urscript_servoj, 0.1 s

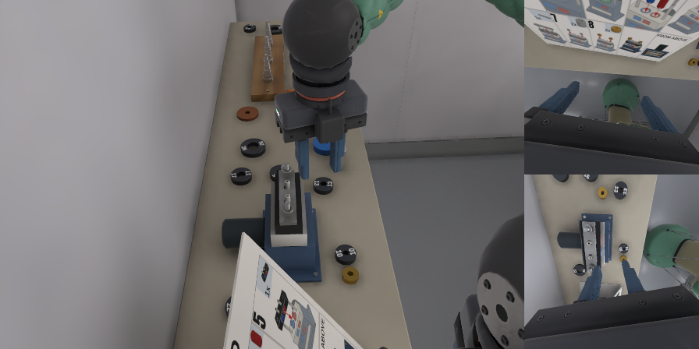R joints 118 37 -98 106 -67 93 -45, 699 -87 198, 0 -1 -100, -92 -40 0, 37. L joints 120 61 -89 125 -62 103 -112, 553 264 233, 0 0 -100, 0 -100 0, 110. Torso joints 467. Camera 666 401 633, 18 -72 -67, -98 -17 -8
servoj([2.0539, 0.6451, -1.7040, 1.8563, -1.1670, 1.6197, -0.7881]) # right
rq_move(170) # right
servoj([2.0903, 1.0562, -1.5528, 2.1768, -1.0905, 1.8015, -1.9618]) # left
rq_move(0) # left
set_torso([0.467])

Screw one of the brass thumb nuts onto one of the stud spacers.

servoj([2.0155, 0.6339, -1.6972, 1.9352, -1.1967, 1.5750, -0.8335]) # right
rq_move(161) # right
